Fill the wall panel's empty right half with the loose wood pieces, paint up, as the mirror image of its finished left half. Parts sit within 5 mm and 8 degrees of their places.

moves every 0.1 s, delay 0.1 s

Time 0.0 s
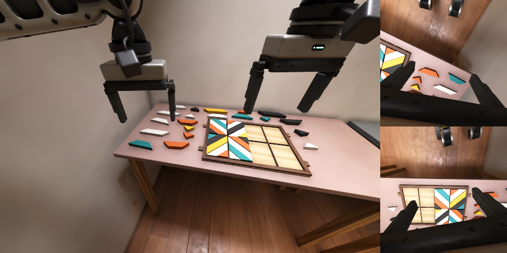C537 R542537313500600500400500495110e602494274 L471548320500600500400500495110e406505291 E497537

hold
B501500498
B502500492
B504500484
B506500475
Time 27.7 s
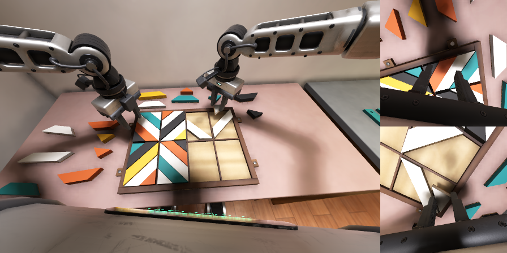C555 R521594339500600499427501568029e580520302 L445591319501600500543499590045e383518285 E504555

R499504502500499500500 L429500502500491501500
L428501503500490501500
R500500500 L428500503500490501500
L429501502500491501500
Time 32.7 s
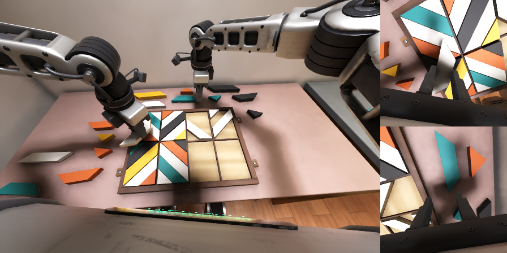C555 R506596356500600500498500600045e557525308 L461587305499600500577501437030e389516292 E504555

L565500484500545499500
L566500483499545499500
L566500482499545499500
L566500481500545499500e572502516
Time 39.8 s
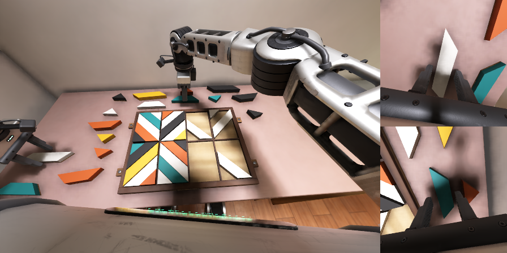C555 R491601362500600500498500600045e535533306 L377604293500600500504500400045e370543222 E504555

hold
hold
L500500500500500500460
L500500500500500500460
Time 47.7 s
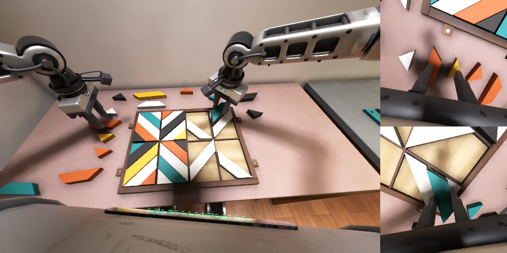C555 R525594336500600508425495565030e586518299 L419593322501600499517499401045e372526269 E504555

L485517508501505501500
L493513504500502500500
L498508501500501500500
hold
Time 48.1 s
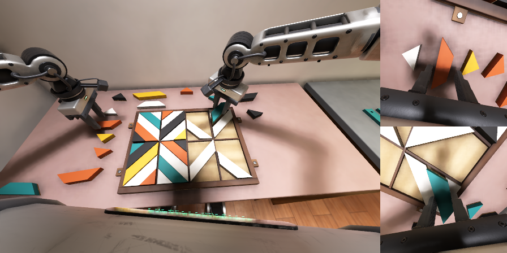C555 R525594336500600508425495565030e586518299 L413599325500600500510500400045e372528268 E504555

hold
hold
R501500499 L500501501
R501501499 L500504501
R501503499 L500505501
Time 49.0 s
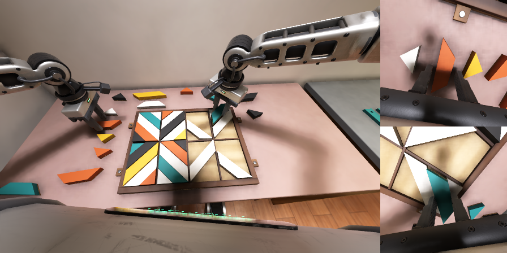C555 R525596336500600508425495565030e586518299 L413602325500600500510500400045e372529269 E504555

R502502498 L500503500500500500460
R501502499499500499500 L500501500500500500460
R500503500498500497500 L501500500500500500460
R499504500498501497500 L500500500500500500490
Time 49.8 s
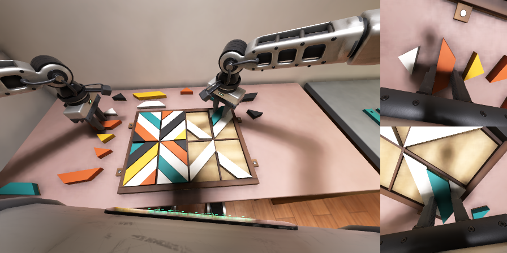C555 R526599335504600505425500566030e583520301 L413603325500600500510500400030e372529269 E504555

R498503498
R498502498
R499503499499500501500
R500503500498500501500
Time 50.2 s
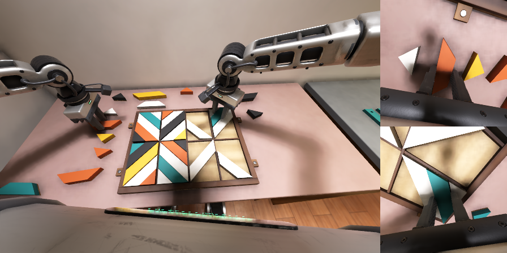C555 R525600335504600505425500566030e583520301 L413603325500600500510500400030e372529269 E504555

R500503501497500502500
R501502502498500502500
R501501502498500502510
R500500501498500502507
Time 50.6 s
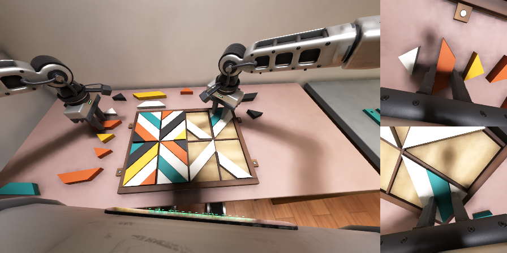C555 R525601335501600501425500566030e584522301 L413603325500600500510500400030e372529269 E504555

R500500500
R500500500500500500500
hold
hold
R500496500 L500491500e501495500
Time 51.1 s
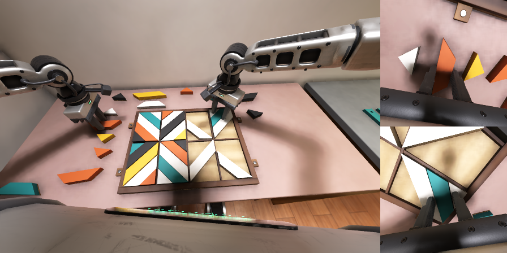C555 R525601335500600500425500566037e584523301 L413604325500600500510500400030e372529269 E504555

R500492500500501500508 L501481500
R503488504500505500500 L504472500
R507485509500510500500 L509468499500498500500
R513486518500519500500 L520470499500496500500
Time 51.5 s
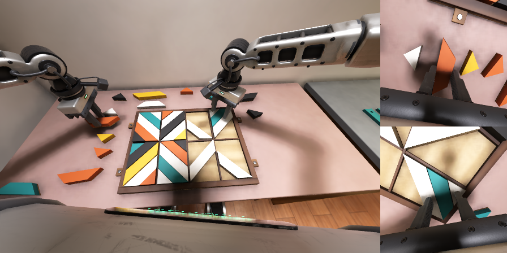C555 R526598336500600500427500568045e584521300 L414596325500600500510500400030e372527268 E504555

R518490526500529500500 L534477498499494500500
R524496535500539500500 L549488498499491501500
R527499540500545500500 L559497497499489501500e525483541
R528502540500545500500 L565500496499488500500e532483545
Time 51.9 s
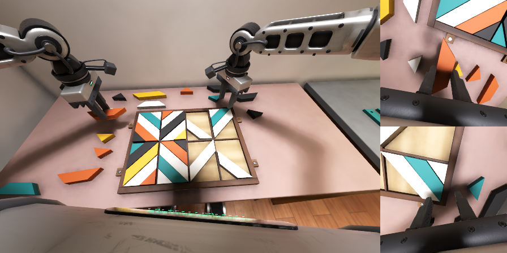C555 R535594349500600500470500595045e584521300 L431586324499600499521500402030e379520281 E504555

R526502537500541500500 L566500496500488500500e540485546
R521503530501533499500 L567501496500488500500
R515504521501524499500 L568500496499487500500
R508503512501514500500 L568500496499487500500
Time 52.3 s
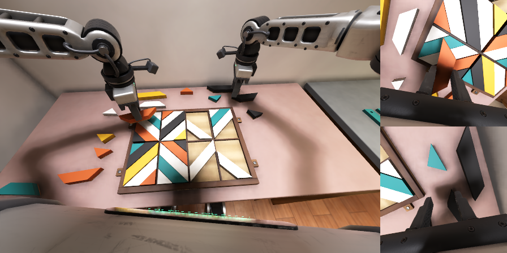C555 R544595363500600500522501598045e580524302 L457586323498600499536499407030e393516296 E504555

R503502506500506500500 L567500496500488500500e561495532
R501501502 L567500497500488501500e562493525
L567500497500487501500
L568500496500487500500
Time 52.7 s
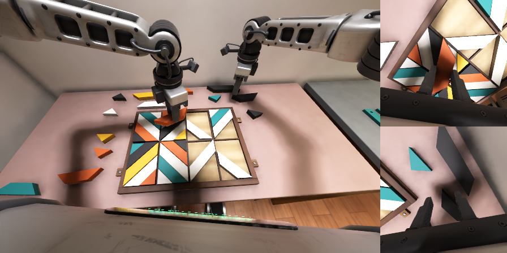C555 R547596366500600500535500594045e578525303 L486586321497600497553499415030e420513311 E504555

L567501496500488500500
L563504497500489500500
L558508497500489501500
L547512498500491500500
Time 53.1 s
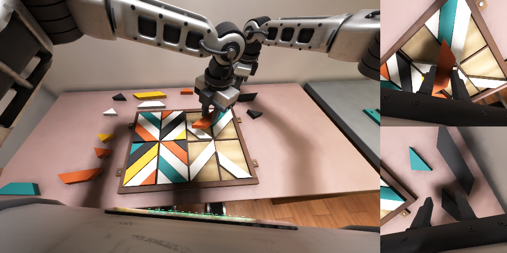C555 R547596366500600500535500594045e578525303 L519588319496600495570499428030e454517314 E504555

L533515499501494500500
L518513501501497500500
L508510501
hold
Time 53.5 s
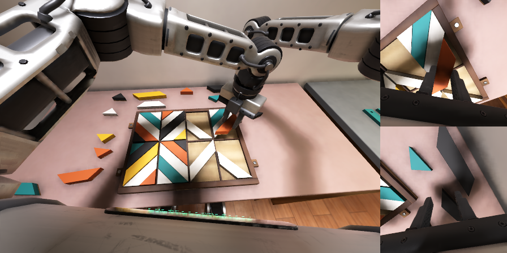C555 R547596366500600500535500594045e578525303 L531593318496600495575500434030e465521312 E504555

L500502500
L499500500500499500500
hold
hold
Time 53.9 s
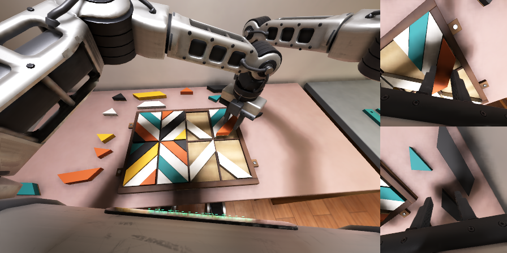C555 R547596366500600500535500594045e578525303 L532594318496600495575500434030e465522312 E504555

hold
L501501500
L501502501
L501504500
L500505500
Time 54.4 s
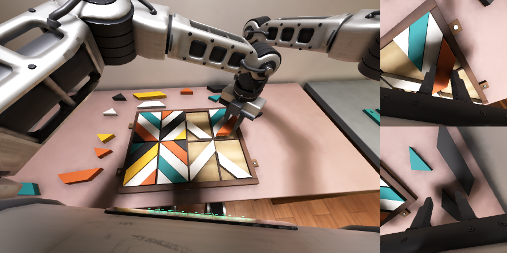C555 R547596366500600500535500594045e578525303 L532595319496600495576500435030e465522312 E504555

L500505500
L500505500
L500505500
L500505500
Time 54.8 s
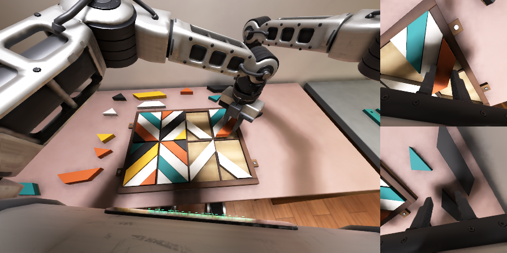C555 R547596366500600500535500594045e579525303 L532597318496600495576500435030e465523312 E504555

L500504501
L499504503
L499503503
L500502502
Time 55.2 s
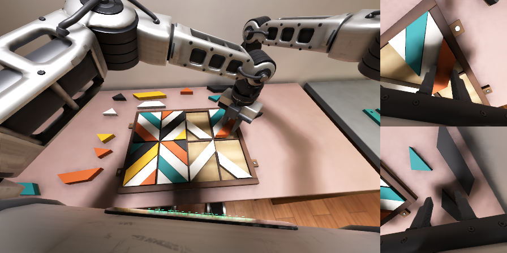C555 R547596366500600500535500594045e579525303 L532599319496600495576500434030e465524312 E504555

L501502501
L501503500501500499500
L500503500502500498500
L500503499502500497500
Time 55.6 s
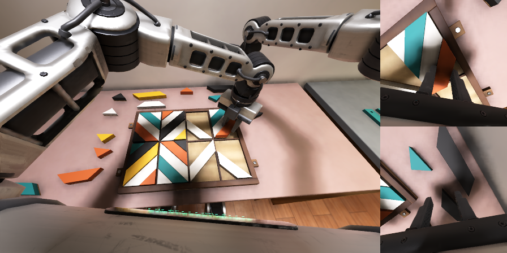C555 R547596366500600500535500594045e579525303 L532600319497600497576500435030e465525312 E504555

L500503499502500498500
L499502499502500498510
L499501499502500499507
hold
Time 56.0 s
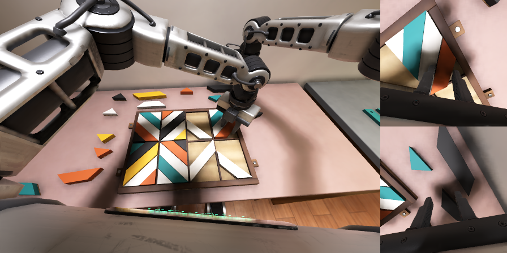C555 R547596366500600500535500594045e578525303 L532601319500600500576500435037e463524313 E504555

hold
hold
hold
R505499499 L500495500
R510498498 L499489500500500500508
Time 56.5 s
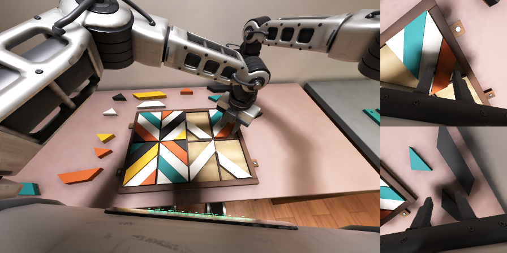C555 R547596366500600500535500594045e579525303 L532601319500600500576500434037e463524313 E504555

R514497496 L492482502500497500500
R512497495 L482479503500492500500
R496497495 L465481506500485500500
R473498495e489494504 L449486509499479500500e452480503
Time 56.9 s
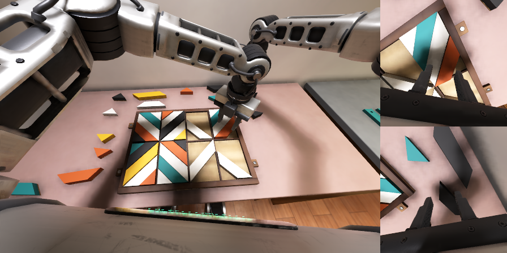C555 R552594364500600500535500594045e583524301 L526593320500600501581500441045e454518314 E504555

R445499497e469495511 L434493512499472500500
R427501499 L426498514500467500500
R425504500 L424500514500465500500
R436504501 L425501514500464501500
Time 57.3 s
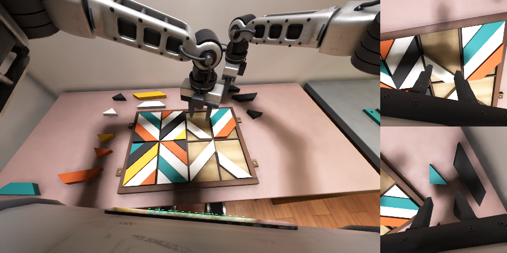C555 R526594363500600500535500594045e565524307 L497591326501600500598499482045e426511312 E504555

R460503501 L428500514500464501500
R482502500 L430500514499464501500
L433500514499464501500e452500473
L436501514500465500500e459501472
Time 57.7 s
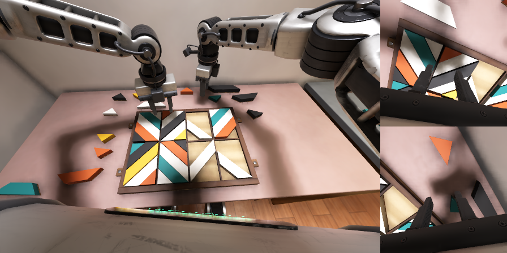C555 R512596363500600500535500594045e555526308 L469590331500600500595500530045e406511304 E504555

R500500500 L439500514500465500500
L441500514500464501500e467514474
L444500513500464501500
L447501512500465501500
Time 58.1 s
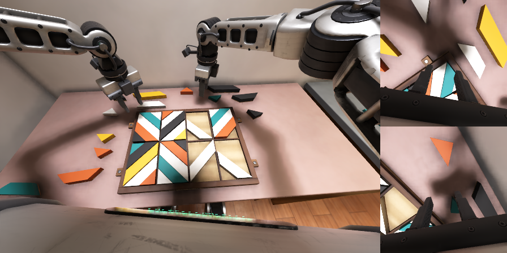C555 R511596363500600500535500594045e555526308 L441591337501600500566499575045e389514292 E504555

L452505512500467501500
L458511511500469501500e488514488
L467516509500476500500e492515493
L477519506500483500500
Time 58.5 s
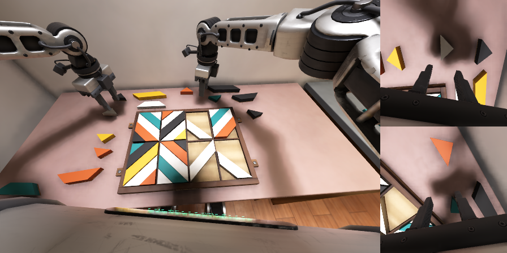C555 R511596363500600500535500594045e555526308 L420593342500600500520500598045e381519284 E504555

L488517503500490501500
L495513502500496501500
L499507501
hold
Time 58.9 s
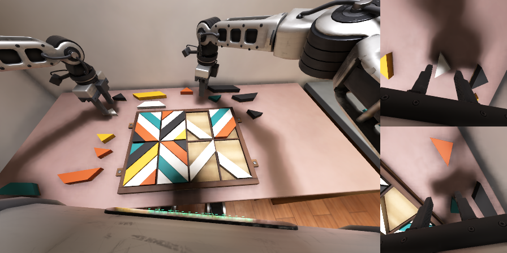C555 R511596363500600500535500594045e555526308 L413600344500600500502500600045e380523284 E504555

hold
hold
L499504500
L499508501500499500500
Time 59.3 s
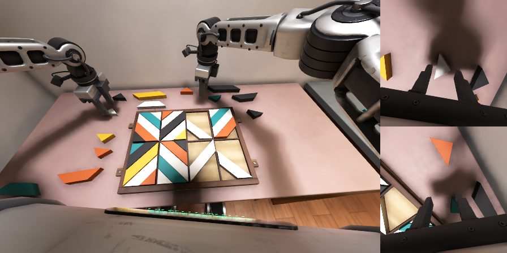C555 R511596363500600500535500594045e555526308 L413601344500600500503500600045e380523284 E504555

L499510501
L500508500
hold
hold
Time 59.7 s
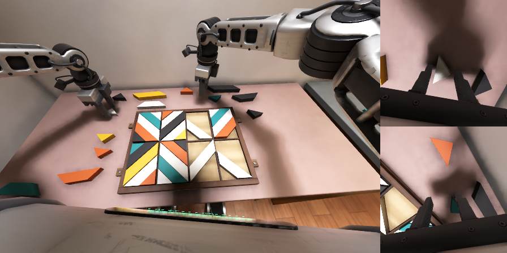C555 R511596363500600500535500594045e555526308 L413605344500600500502500600045e381524285 E504555

L501500500500500500460
L500500500500500500460
L500500500500500500460
L500500500500500500490
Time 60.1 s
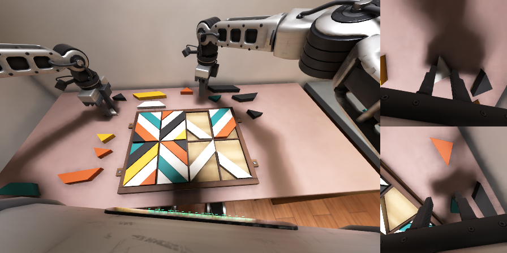C555 R511596363500600500535500594045e555526308 L413605344500600500502500600029e381524285 E504555

L500500500500500500490
L500500500500500499490
hold
hold
hold
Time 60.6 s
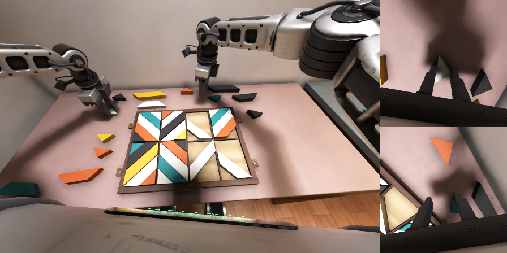C555 R511596363500600500535500594045e555526308 L413605344500600500502500600029e381524285 E504555

hold
L500492500
L501482500
L503472498500502500500
L507467495500505501500
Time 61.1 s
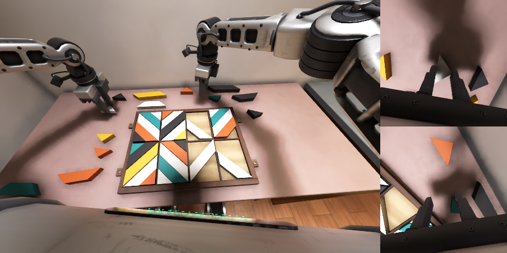C555 R511596363500600500535500594045e555526308 L413599344501600500502500600029e380523284 E504555

L518470489500512500500
L530477481500519500500
L541488473500526500500e503491502
L551497468500532500500e508491509
